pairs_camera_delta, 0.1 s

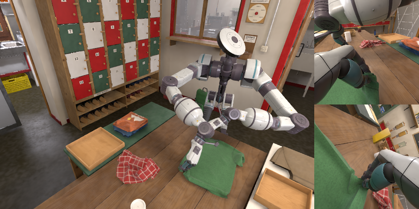R 157 365 1025, -44 71 54, -37 41 -83, 0, tips 21 47 154, 32 63 155, 6 62 154. L 312 204 1256, -49 60 63, 66 -23 72, 4, tips 20 -47 153, 29 -68 155, 6 -73 154. Base. Camera 902, 2 -86 -51

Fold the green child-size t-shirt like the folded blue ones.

R: position x=+11 y=+4 z=-5 rotation rx=+2.8 ry=-3.0 rz=+2.8 thumb thumb_x=+3 thumb_y=+23 thumb_z=-8 index index_x=-3 index_y=-15 index_z=-6 middle middle_x=+0 middle_y=-5 middle_z=-2 | L: position x=+17 y=+6 z=-8 rotation rx=+4.1 ry=-3.5 rz=+3.3 grip=-4 thumb thumb_x=+4 thumb_y=-19 thumb_z=-7 index index_x=-1 index_y=+15 index_z=-6 middle middle_x=+0 middle_y=+4 middle_z=-2 | base forward=+0 left=+0 turn_left=+0.0
